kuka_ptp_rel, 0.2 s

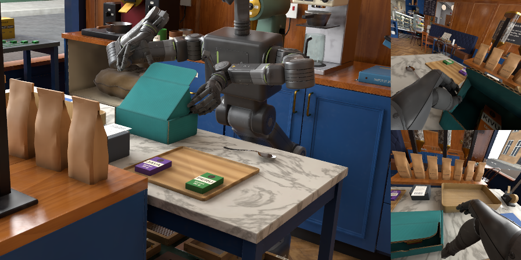R joints 88 42 -46 123 55 -105 95, 507 -149 198, 27 40 -88, 89 -45 7, 96, tips 15 -12 123, 21 106 124, 4 106 125, -12 107 121, -27 101 104. L joints 105 36 -102 132 21 -103 166, 530 109 109, 75 -37 -55, -53 -83 -16, 2, tips 15 -38 125, 21 -58 127, 4 -52 125, -12 -49 121, -28 -51 109. Torso joints 190. Base. Camera 2017 1187 603, -78 -55 -30, -59 81 5

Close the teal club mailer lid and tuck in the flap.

R: PTP_REL {A1 12.94, A2 -3.11, A3 -8.93, A4 -11.21, A5 6.80, A6 0.88, A7 -8.07}
L: PTP_REL {A1 -0.02, A2 -0.09, A3 0.14, A4 -0.03, A5 0.30, A6 -0.35, A7 0.11}
L: GRIP(0.0)
